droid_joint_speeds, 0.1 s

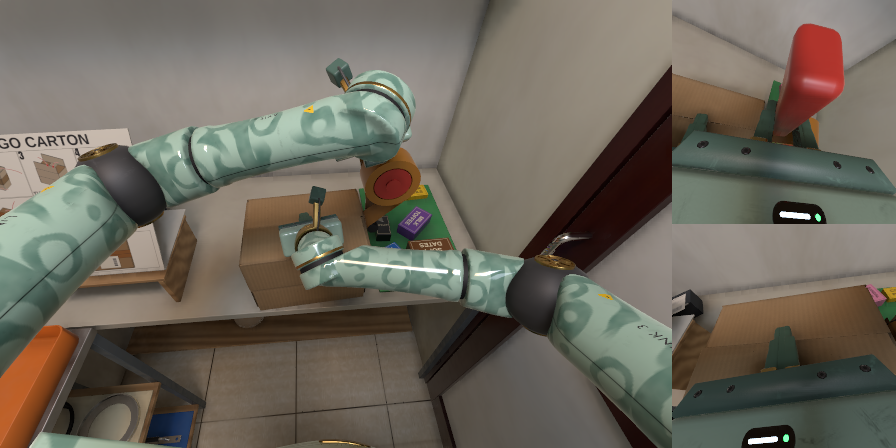R joints 60 3 -92 85 18 -76 -77, 529 110 208, 83 30 -47, 34 -94 2, 0. L joints 78 10 -75 96 65 -114 -48, 564 -8 379, 77 0 -64, 21 -95 25, 23. Torso joints 458. Base. Head 5 49. Camera 109 5 673, 66 6 -75, 9 -100 0

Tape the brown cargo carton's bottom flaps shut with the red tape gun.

[0.00, 0.00, 0.00, 0.00, 0.00, 0.00, 0.00, 1.00, -0.15, 0.42, 0.10, 0.47, -0.27, 0.34, 0.06, 1.00, 0.000, 0.000, 0.000, 0.00, 0.00, 0.00]
